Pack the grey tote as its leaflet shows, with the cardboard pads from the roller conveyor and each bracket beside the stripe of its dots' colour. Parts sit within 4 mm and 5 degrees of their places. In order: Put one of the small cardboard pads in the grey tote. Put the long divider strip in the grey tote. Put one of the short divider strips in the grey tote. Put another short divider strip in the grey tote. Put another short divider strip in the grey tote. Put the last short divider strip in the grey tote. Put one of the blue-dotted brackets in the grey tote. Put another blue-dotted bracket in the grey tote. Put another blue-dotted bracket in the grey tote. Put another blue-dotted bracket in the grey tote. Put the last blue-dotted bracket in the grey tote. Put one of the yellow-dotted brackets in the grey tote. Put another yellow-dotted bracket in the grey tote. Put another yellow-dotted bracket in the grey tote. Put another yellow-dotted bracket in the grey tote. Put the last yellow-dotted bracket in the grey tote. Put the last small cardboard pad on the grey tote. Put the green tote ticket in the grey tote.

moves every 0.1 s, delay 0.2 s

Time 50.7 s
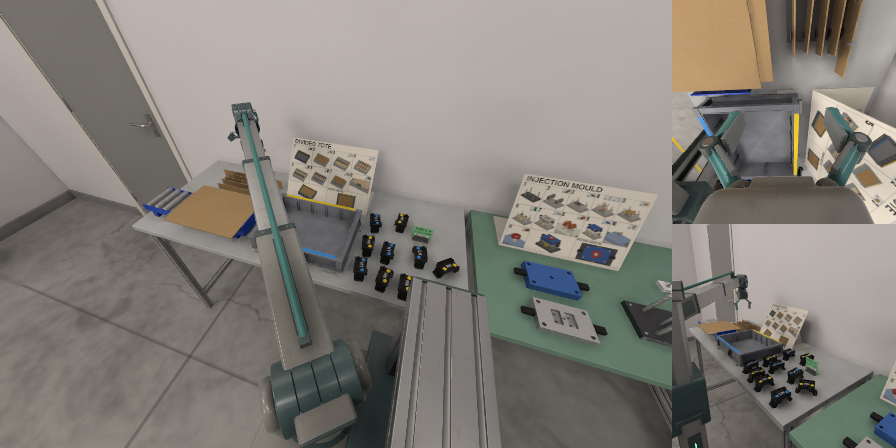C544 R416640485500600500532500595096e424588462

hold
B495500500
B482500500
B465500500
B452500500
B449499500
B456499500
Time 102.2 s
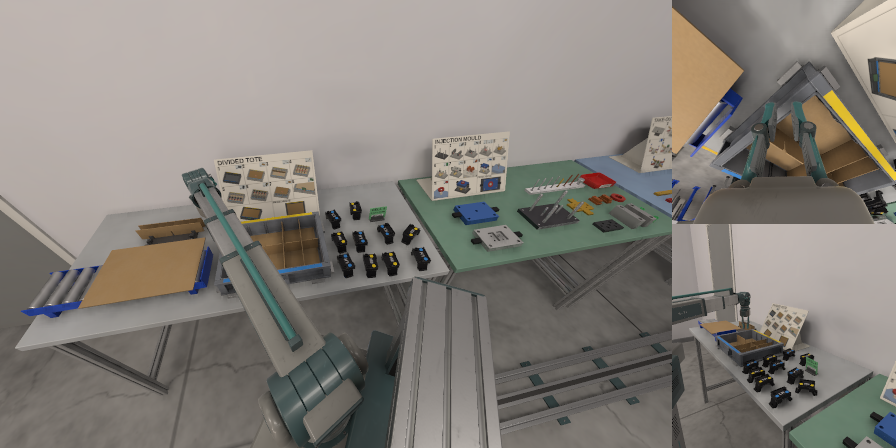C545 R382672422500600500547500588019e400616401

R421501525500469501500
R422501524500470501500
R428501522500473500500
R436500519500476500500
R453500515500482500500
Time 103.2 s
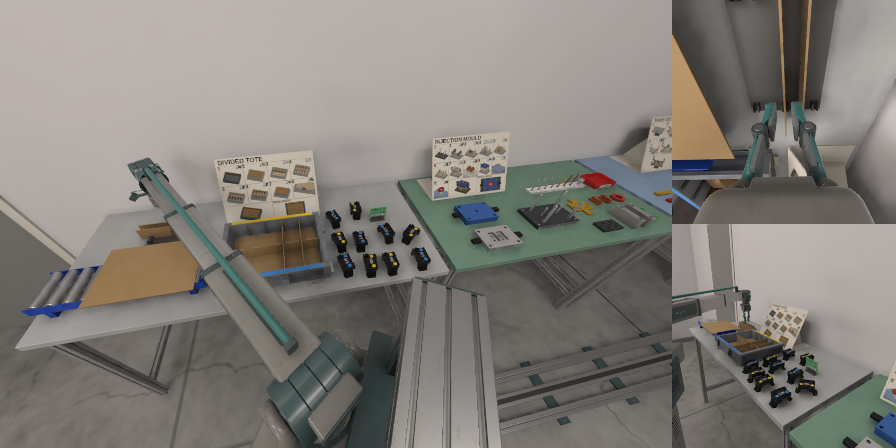C545 R332672438500600500481500598019e349616421

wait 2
R500504500
R500508500
R500516500
R500523500
R500528500
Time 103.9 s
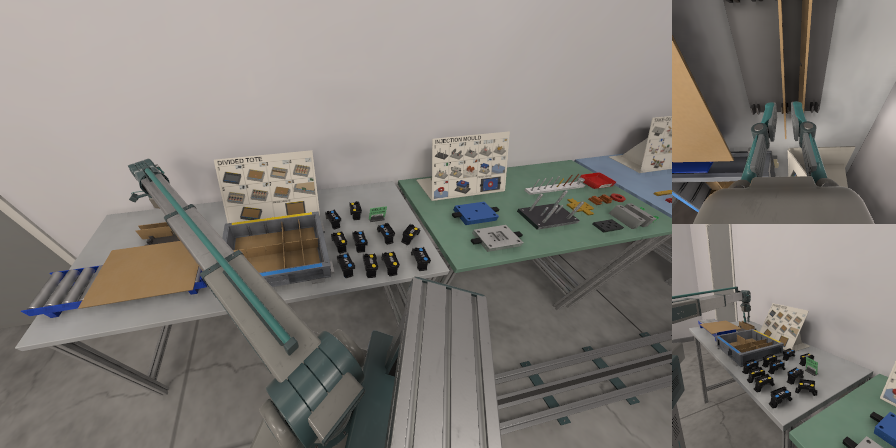C545 R332675438500600500481500598019e349618421

R500529500
R500523500
R500517500
hold
R500503500
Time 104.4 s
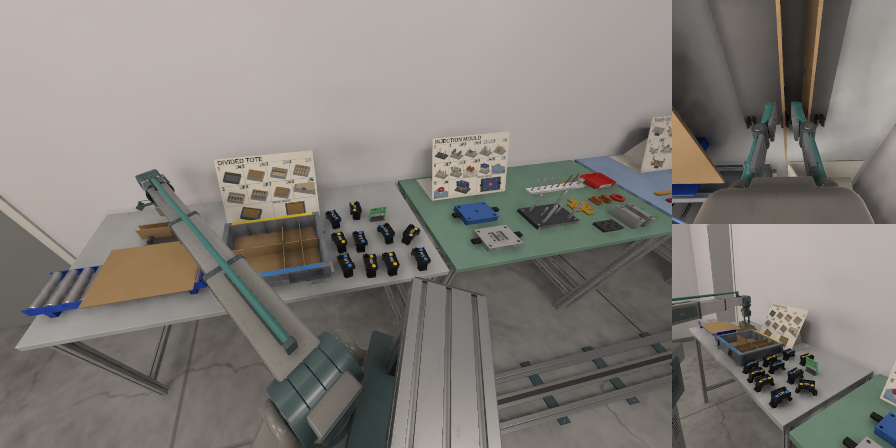C545 R332685438500600500481500598019e349628421

hold
R500500500500500500481
hold
hold
hold
hold
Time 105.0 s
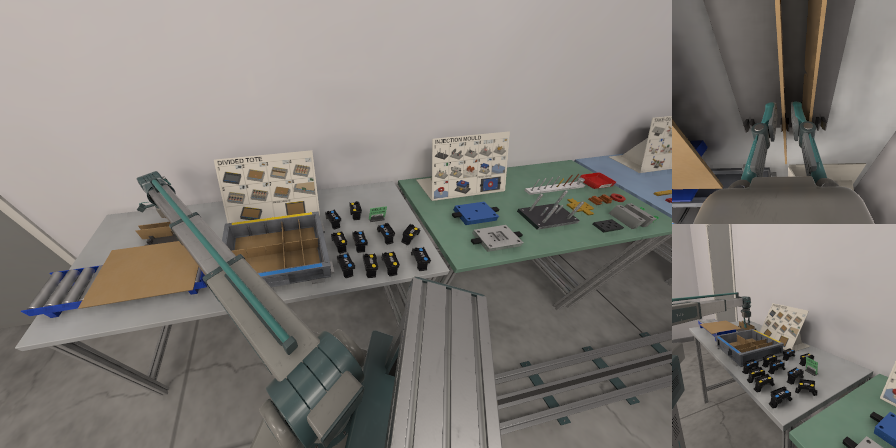C545 R332686438500600500481500598011e349629421

hold
hold
hold
hold
hold
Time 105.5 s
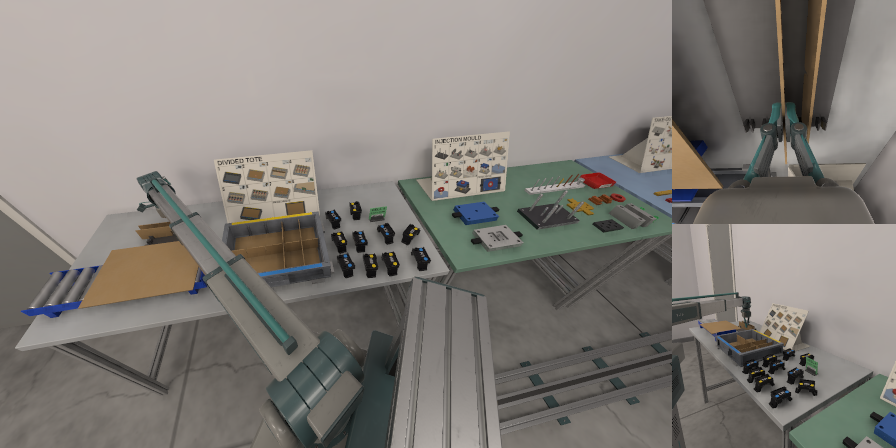C545 R332686438500600500481500598002e349629421

R500493500
R500484500
R500467500
R501454500
R504449499500501500500
R510453496500503500500
R524468490499509500500
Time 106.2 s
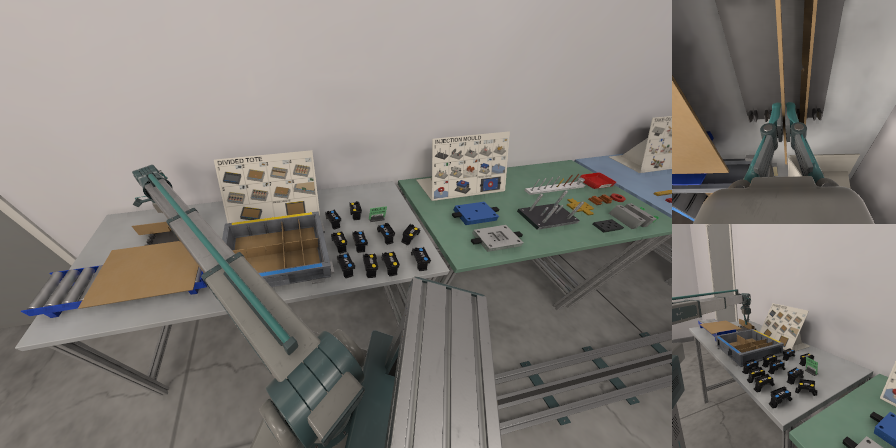C545 R332675438500600500481500598002e350617420

R539481484499517499500
R555493478498525499500
R566496474498530499500
R573498471498533499500
R576498470498534498500
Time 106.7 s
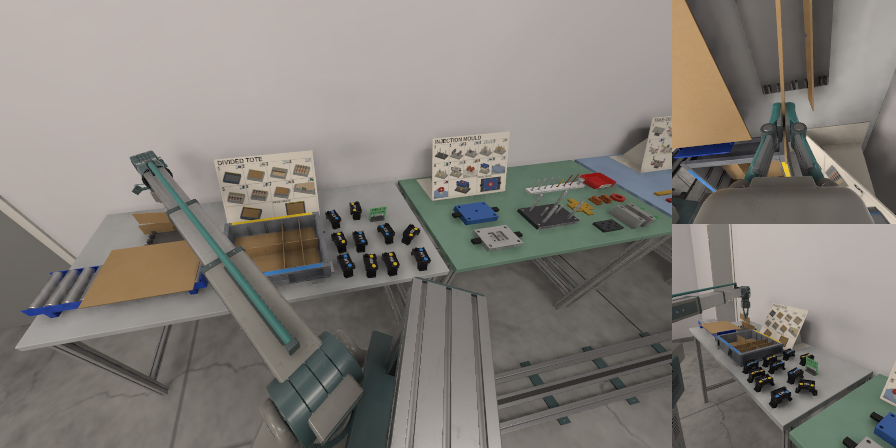C545 R343664434500600499498501600002e360609416

R576498469498534498500
R576498469498534498500
R576498469498534498500
R576498470498535497500
R576498470497535497500
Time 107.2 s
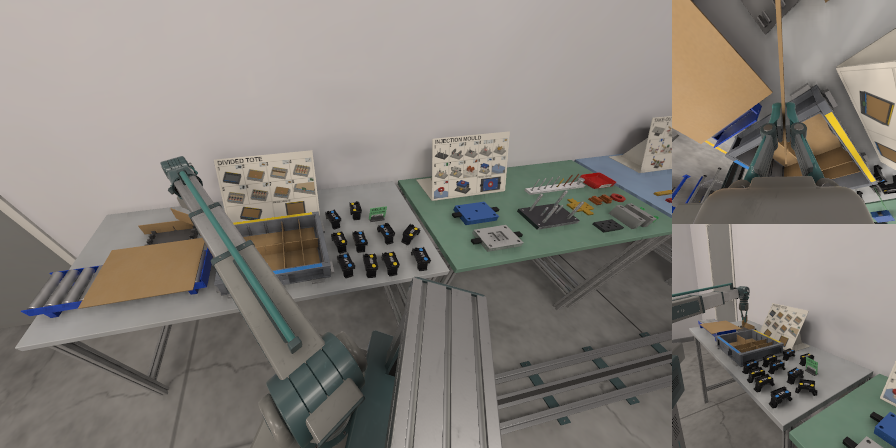C545 R378663419500600496550504586002e396608401

R575498470497534496500
R576498470498534496500
R574498470498533496500
R568499473499531497500
R558499476498526497500
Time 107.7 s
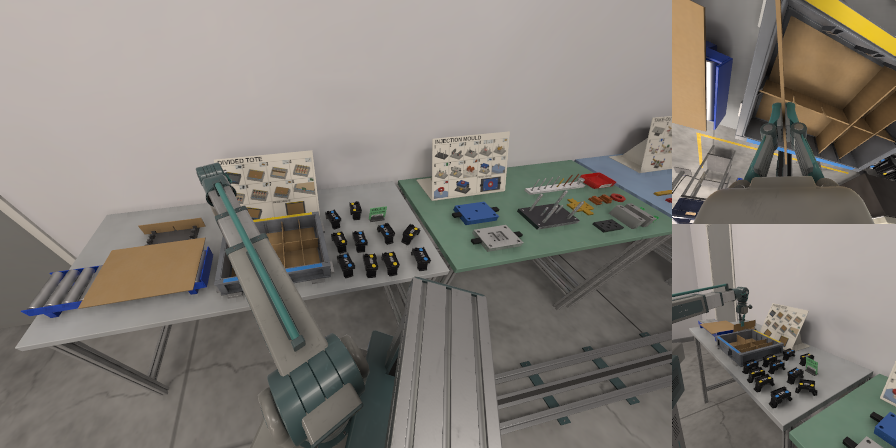C545 R410662406501600492586503550002e425608388

R543499483499520497500
R528499489499513498500
R515499494500507498500
hold
hold
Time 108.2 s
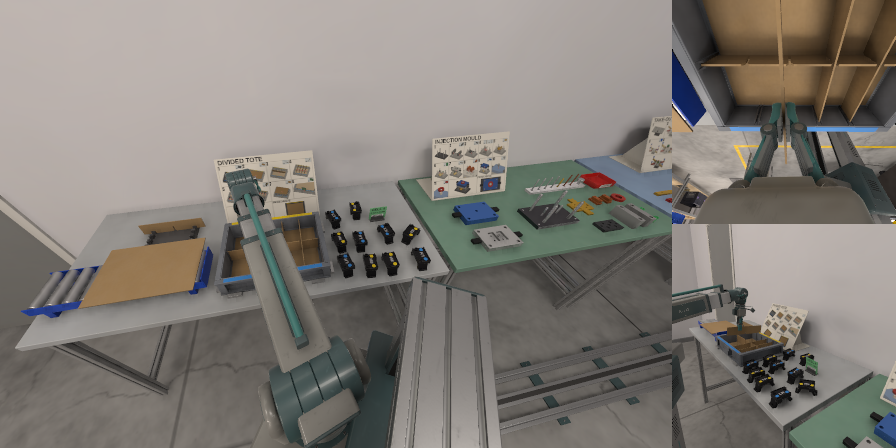C545 R431661398501599490598501520002e441608381

hold
R500504500
R500509501
R500513501
R500515501
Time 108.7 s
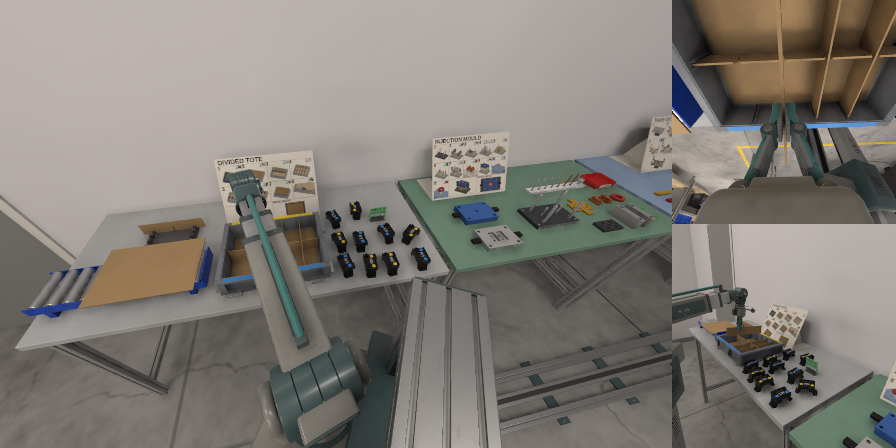C545 R432661397502599490598500519002e441608381

R499514501501500501500
R499513502
R499511501503500501500
R500511500503500501500
R501513499505500501500
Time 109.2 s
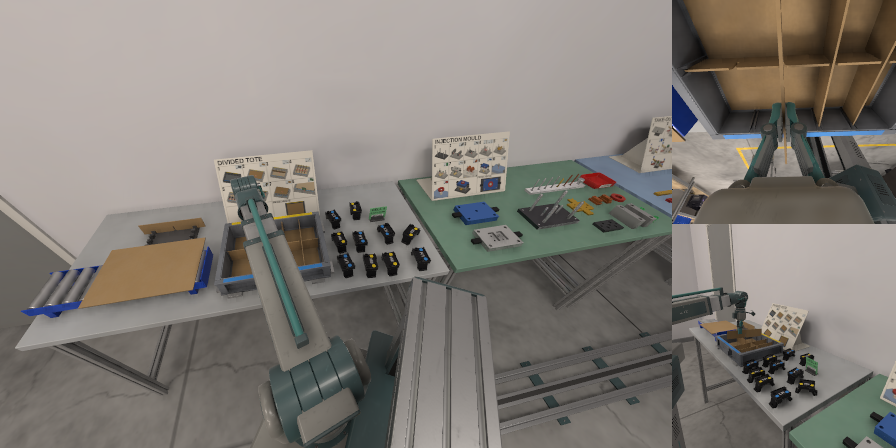C545 R432667398502600490598500519002e441613381

R501516498505500501500
R501520498505500501500
R500524498505500501500
R500525498
R500524499
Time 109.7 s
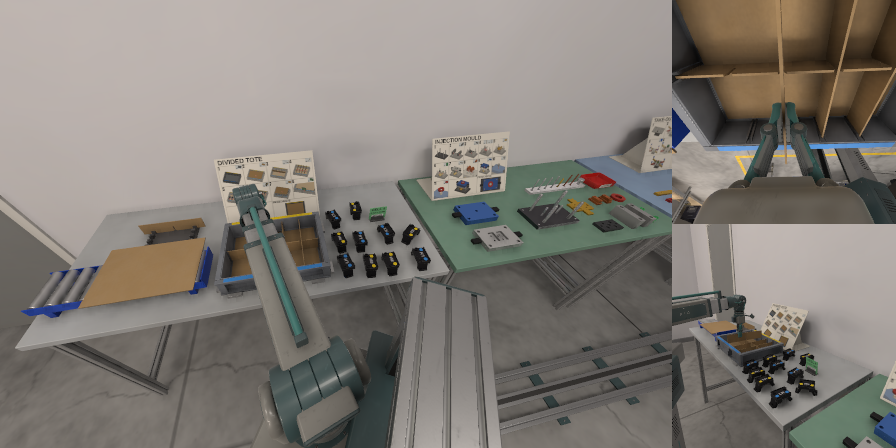C545 R432674397500600497598500519002e442620376

R500521499501500500500
R500517500
R500512500
R500508500500500500513
hold
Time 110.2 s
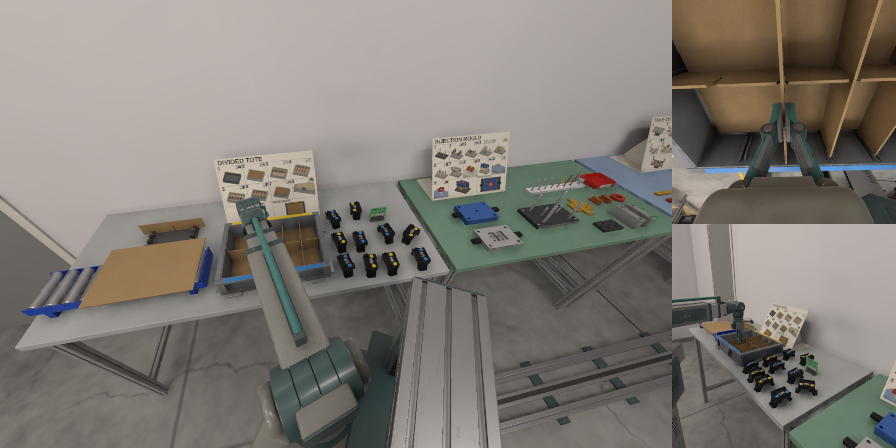C545 R432684397500600500598500519002e443627374

hold
hold
hold
hold
hold
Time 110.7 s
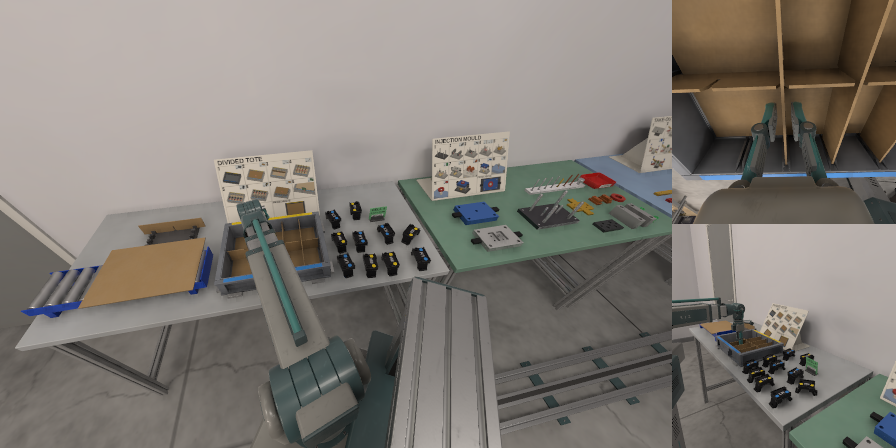C545 R432685397500600500598500519019e443628375

hold
R500493500
R500485500
R498472501
R495464502500499500500
R485466507500495500500
R473475513500489500500
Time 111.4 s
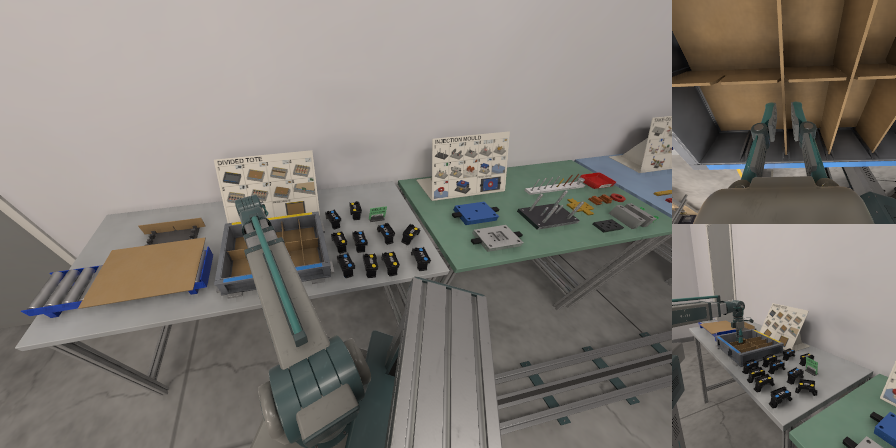C545 R431678397500600500598500519019e442621375

R456485521500481500500
R443492527500475500500
R434495531500471500500
R430496533500469500500
R429496533500468500500
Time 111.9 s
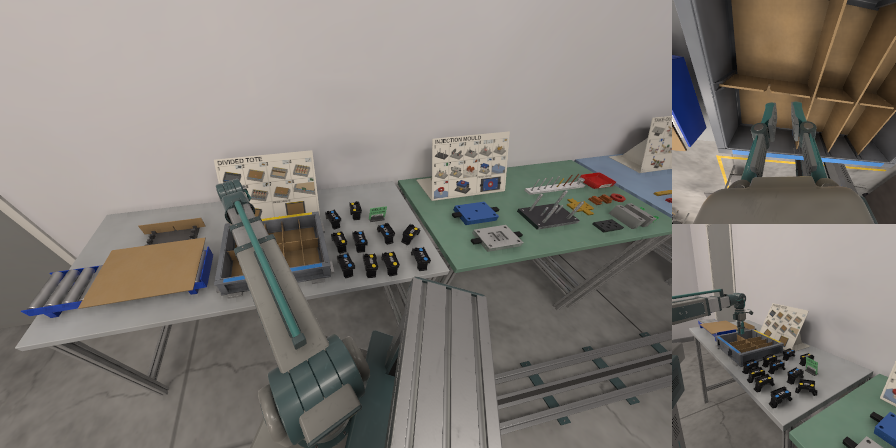C545 R413670406500600500590500545019e426615385

R429497533500468501500
R429498533500468501500
R429499533500468501500
R429501533500468500500
R429502533500468500500
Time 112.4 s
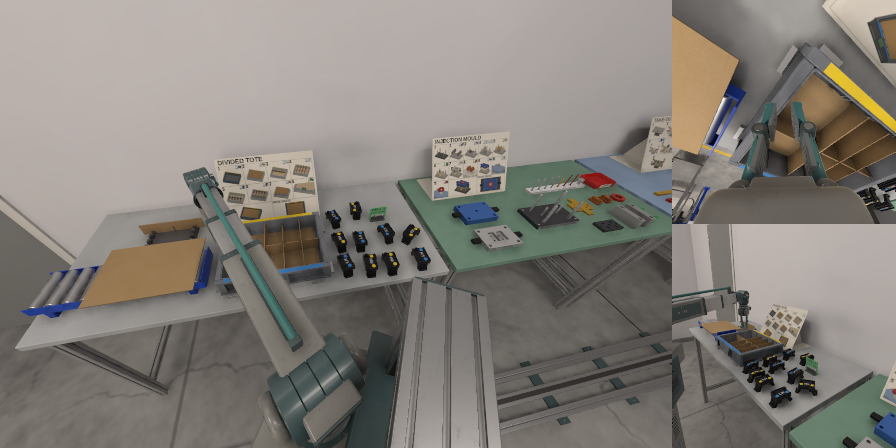C545 R383669420500600500559500581019e398614401

R429504533500469501500
R430504533500469501500
R430505533500469501500
R431505532500469500500
R437505530500472500500
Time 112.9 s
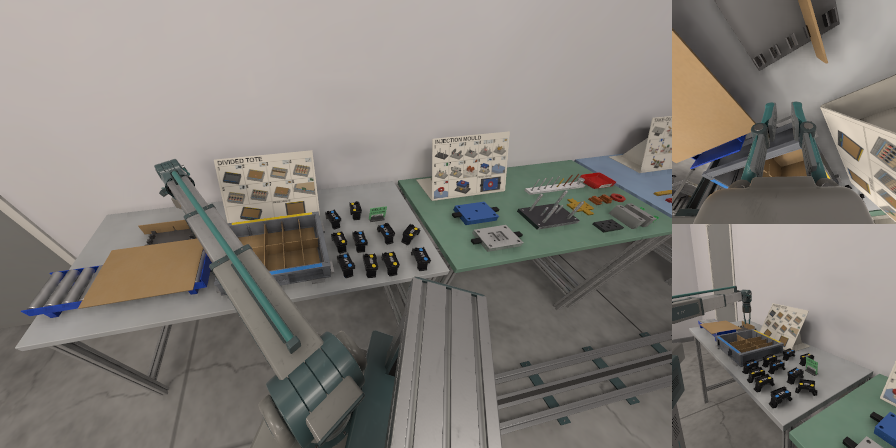C545 R353670435500600500517500599019e369615416

R446504525500476501500
R461503519500482501500
R475502512500488501500
R487501506
hold
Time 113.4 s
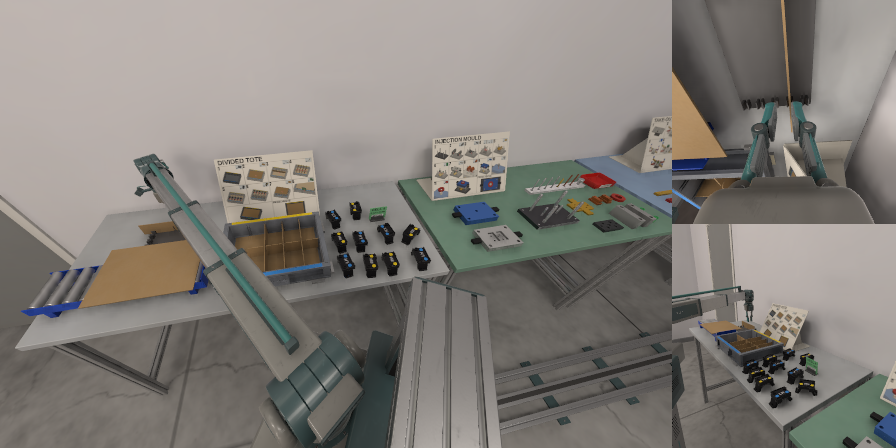C545 R333672445500600499485501599019e351616426

hold
hold
R500504500
R500508500501500500500
R500516500
R500523500
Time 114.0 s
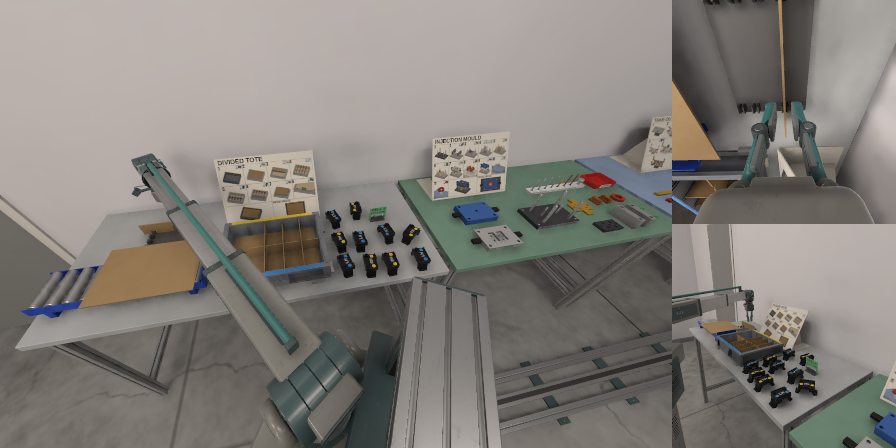C545 R331673446500600500481500598019e348617428

R500528500
R500529500
R499523500
R500517500
R500509500
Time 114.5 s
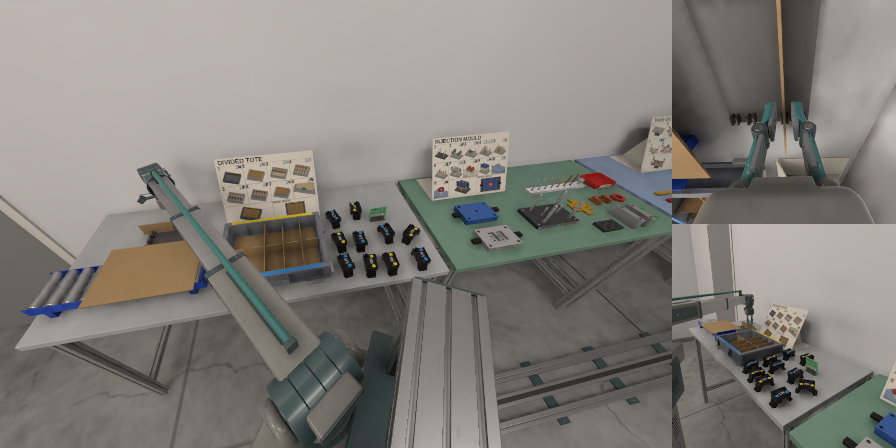C545 R331684446500600500481500598019e348627427

hold
hold
R500500500500500500481
hold
hold
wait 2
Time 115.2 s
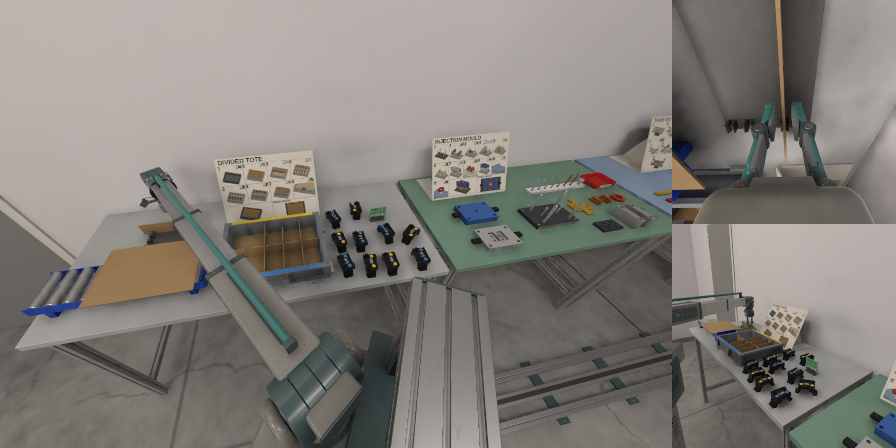C545 R331686446500600500481500598017e348629427

hold
hold
hold
hold
hold
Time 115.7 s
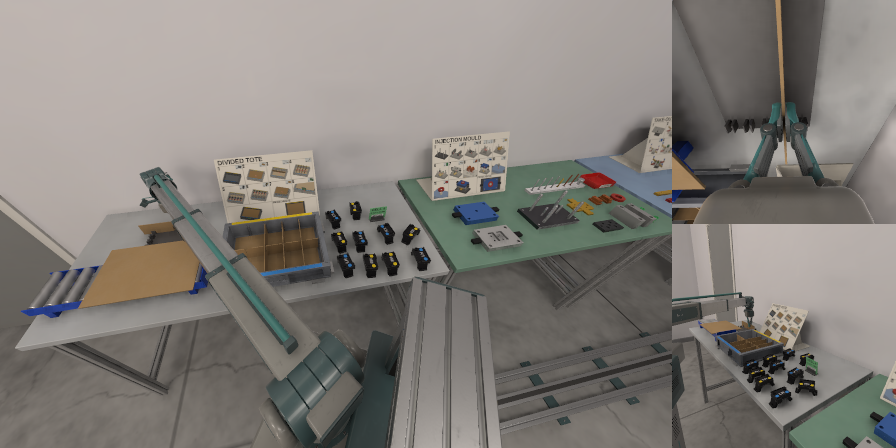C545 R331686446500600500481500598002e348629427

R500492500
R500482500
R500464500
R501451499
R504448497500501500500
R510454493500504500500
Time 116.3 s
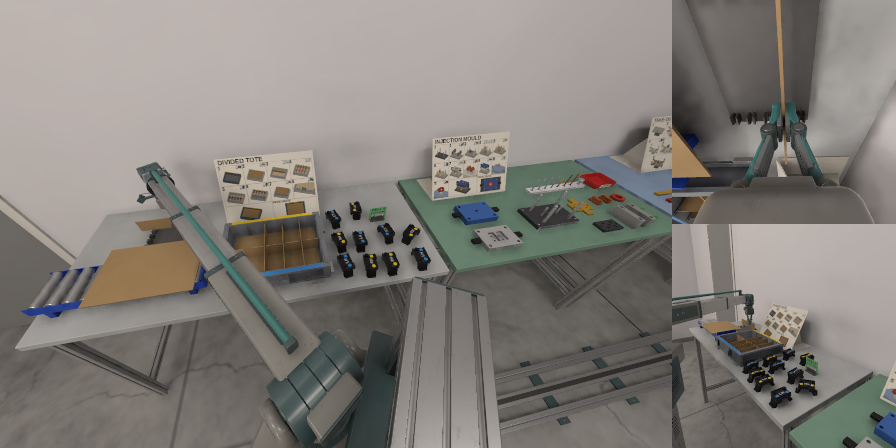C545 R331676446500600500481500598002e348620427

R524470485499512500500
R539484477498520499500
R555494468498529499500
R565497461498534499500
R571498457498538499500
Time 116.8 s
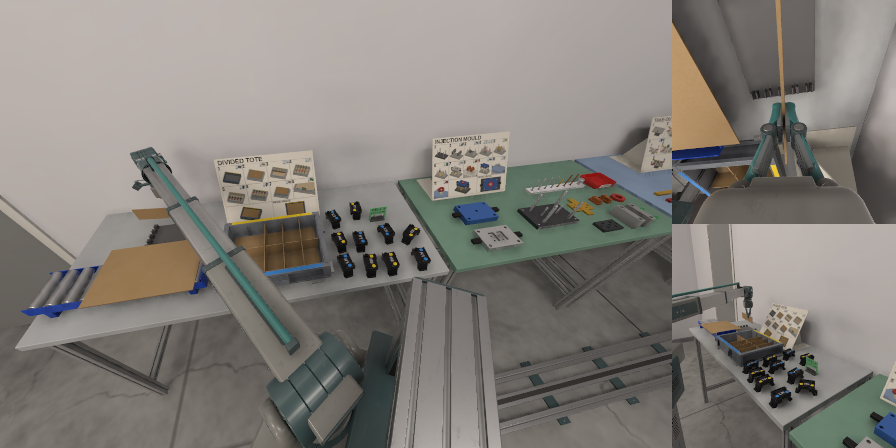C545 R342664439500600499501501600002e359609421

R572498456497539498500
R572498456497539498500
R572498457497539497500
R573498457497539497500
R573498456497539497500
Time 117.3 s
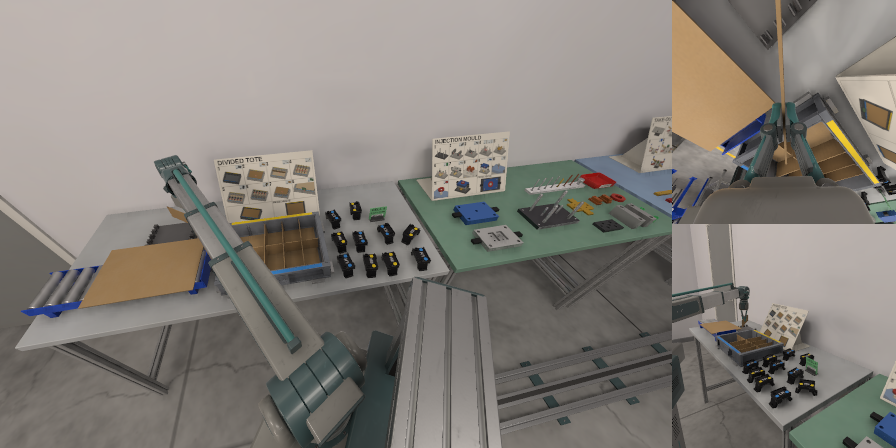C545 R372663420500600495555504584002e388608403

R573498456498539496500
R571498457498539496500
R565498461498536496500
R556499466498531496500
R541499475498522497500
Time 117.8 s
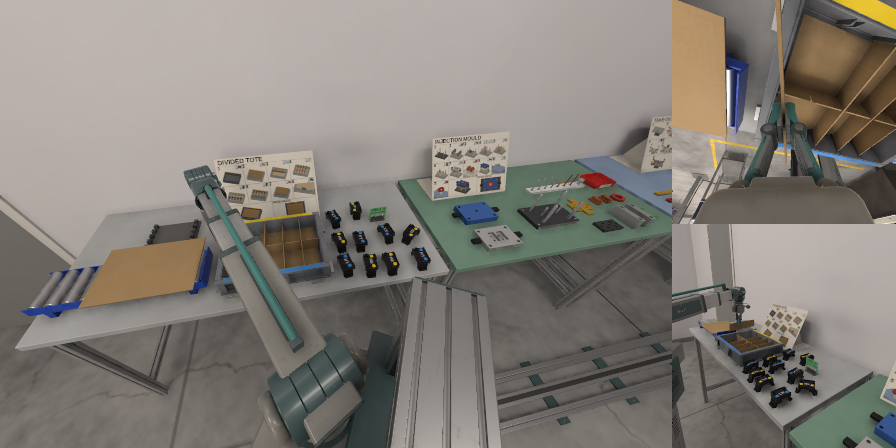C545 R402662401501600492591502541002e416608386

R528500483499515498500
R514500492
R506500497
R501500499500501499500
R500500500
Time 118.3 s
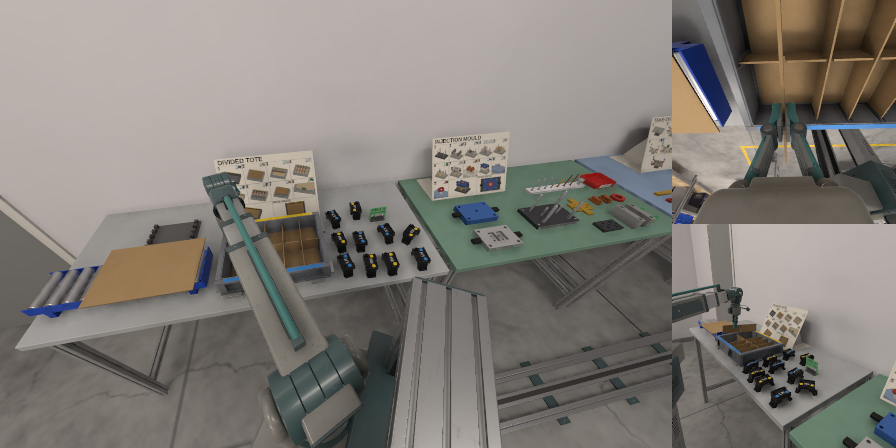C545 R414662394501599490598501519002e426608379

hold
hold
R500503500
R500507500
R500512500
R499515501
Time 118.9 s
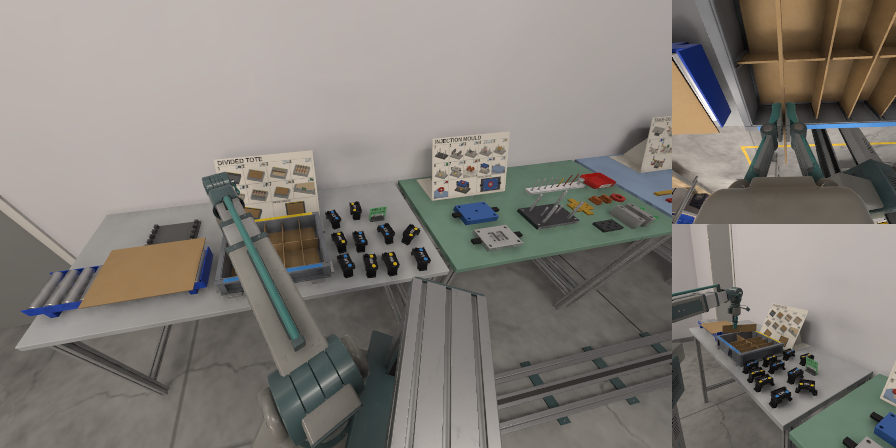C545 R414662394502599490598500519002e426609379

R499514502
R499512502502500501500
R500511502503500501500
R500511500504500501500
R500513499504500501500
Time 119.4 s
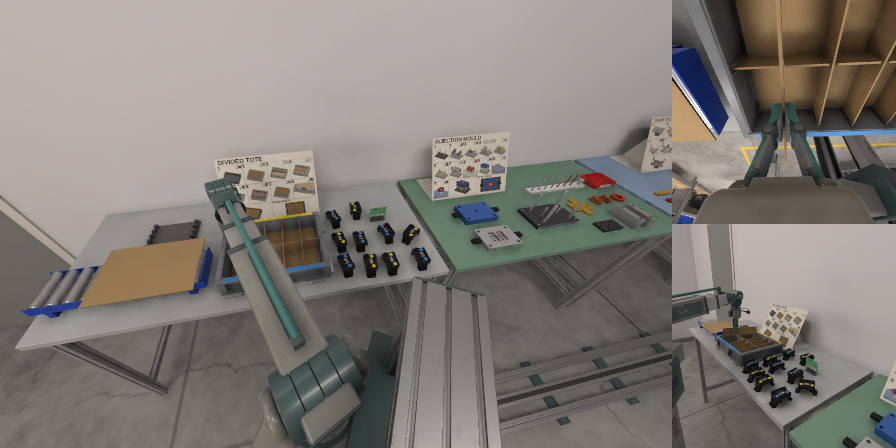C545 R414667395502599490598500519002e426613379

R500516498505500501500
R501520498505500501500
R501524498505500501500
R501525498
R500524499
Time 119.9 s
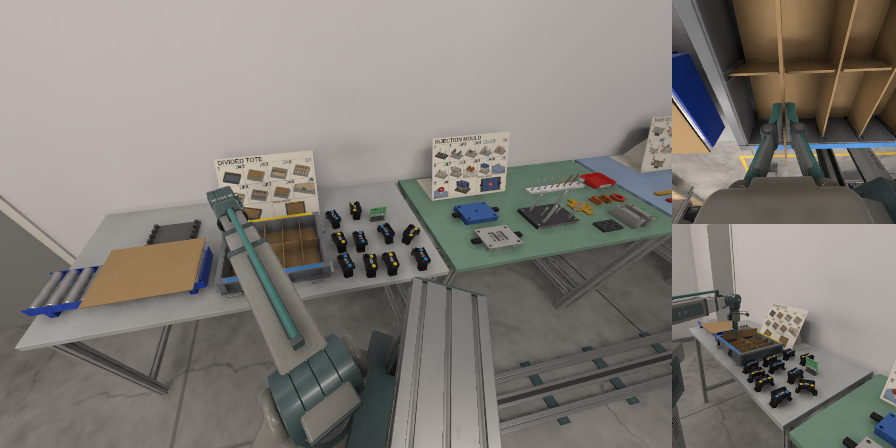C545 R414673394501600497598500519002e427618375

R500521499501500500500
R500517500
R500512500
R500508500500500500513
hold
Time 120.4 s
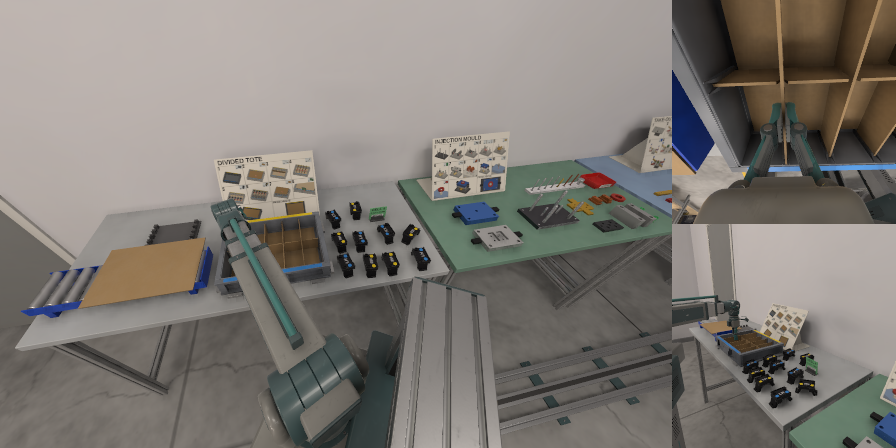C545 R414684394500600500598500519002e428627373

hold
hold
hold
hold
R500493500
